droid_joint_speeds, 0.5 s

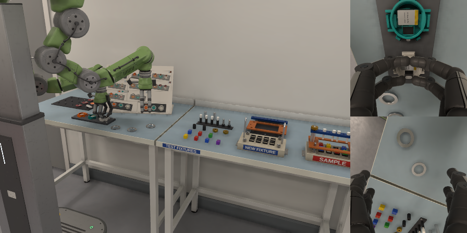R joints 30 -36 77 71 122 145 64, 372 -368 135, 0 0 -100, 89 46 0, 126, tips 18 -74 147, 18 74 147, -18 74 147, -18 -74 147. L joints -44 1 23 79 137 128 -3, 374 -98 24, -1 -4 -100, 100 -4 -1, 0, tips 18 8 130, 18 -5 130, -18 -13 130, -18 13 130. Torso joints 761. Base. Camera -878 -1041 612, 87 35 -36, 38 -92 1

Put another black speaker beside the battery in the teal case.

[0.00, 0.00, 0.00, 0.00, 0.00, 0.00, 0.00, 0.00, 0.000, 0.000, 0.000, 0.000, 0.000, 0.000, 0.000, 0.000, 0.000, 0.000, 0.000, 0.000, 0.00, 0.00, 0.00, 0.00, 0.00, 0.00, 0.00, 0.82, 0.000, 0.026, 0.003, 0.000, -0.034, 0.004, 0.000, -0.017, 0.002, 0.000, 0.016, 0.003, 0.000, 0.000, 0.000, 0.000]
